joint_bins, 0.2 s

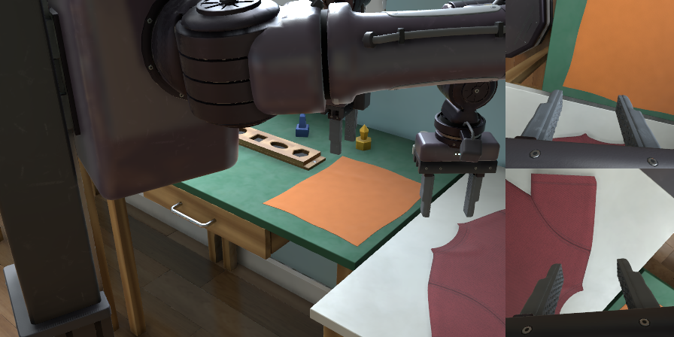R joints 96 36 -106 102 -76 2 96, 467 -142 934, 0 0 -100, -86 51 0, 55. L joints 101 34 -113 102 -72 5 97, 470 139 935, 0 0 -100, 87 49 0, 55. Torso joints 765. Base. Camera -148 -689 1430, 40 79 -47, 88 -47 -4

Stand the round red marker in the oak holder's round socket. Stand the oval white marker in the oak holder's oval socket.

128 125 128 125 128 129 128 129 128 129 127 126 129 129 126 128 128 135 139 132
